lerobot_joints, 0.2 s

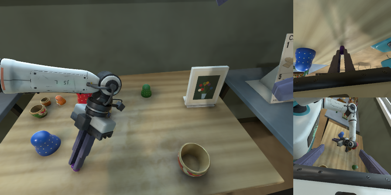R joints 92 63 -21 124 -47 91 -13, 270 -146 410, 25 74 -62, 94 -4 34, 128. L joints 100 14 -117 91 -60 105 26, 324 169 39, -49 50 -72, -71 -70 0, 13. Torso joints 389. Base. Head -11 45. Camera 150 -15 451, 70 -13 -71, -18 -98 0
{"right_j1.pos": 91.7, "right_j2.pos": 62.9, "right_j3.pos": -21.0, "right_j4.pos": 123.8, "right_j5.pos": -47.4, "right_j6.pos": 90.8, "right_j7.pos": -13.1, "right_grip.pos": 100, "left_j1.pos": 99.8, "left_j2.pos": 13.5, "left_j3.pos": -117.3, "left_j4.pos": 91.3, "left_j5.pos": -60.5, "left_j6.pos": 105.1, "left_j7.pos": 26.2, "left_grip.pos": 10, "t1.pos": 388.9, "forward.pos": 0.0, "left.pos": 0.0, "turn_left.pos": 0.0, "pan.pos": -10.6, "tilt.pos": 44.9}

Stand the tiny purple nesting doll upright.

{"right_j1.pos": 91.3, "right_j2.pos": 63.1, "right_j3.pos": -20.8, "right_j4.pos": 124.2, "right_j5.pos": -47.4, "right_j6.pos": 90.6, "right_j7.pos": -13.2, "right_grip.pos": 100, "left_j1.pos": 100.0, "left_j2.pos": 12.9, "left_j3.pos": -118.9, "left_j4.pos": 91.1, "left_j5.pos": -60.3, "left_j6.pos": 103.5, "left_j7.pos": 25.6, "left_grip.pos": 6, "t1.pos": 390.6, "forward.pos": -0.2, "left.pos": 0.0, "turn_left.pos": 0.0, "pan.pos": -10.6, "tilt.pos": 44.9}
